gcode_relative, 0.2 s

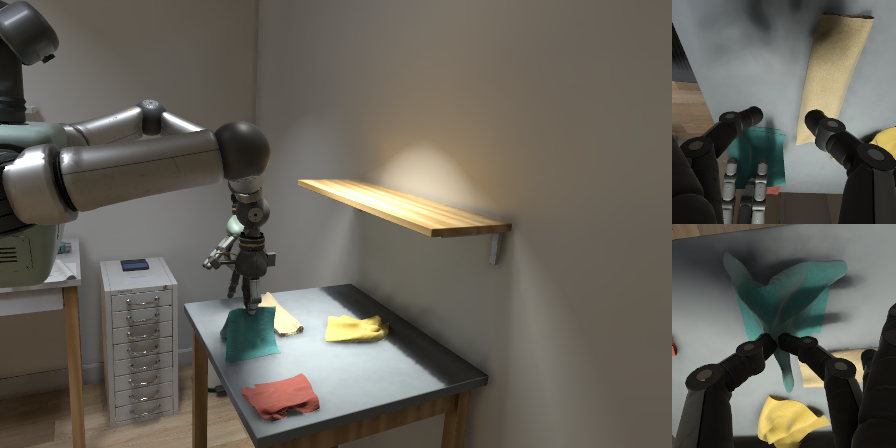R 510 9 101, 0 1 -100, -4 100 1, 0, tips 0 -15 144, 23 89 140, 0 1 145, -23 79 145. L 552 227 130, 0 -21 -98, 100 2 0, 36, tips 0 28 145, 23 -103 129, 0 -26 146, -23 -102 129. Base. Camera 227 -1034 560, 42 88 -22, 91 -41 7

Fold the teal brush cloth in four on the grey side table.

T1 G91 G1 X3.0 Y-1.3 Z21.0 A-0.3 B-0.1 C0.3 S0.3
T2 G91 G1 X0.0 Y0.0 Z0.0 A0.0 B0.0 C0.0 S35.9
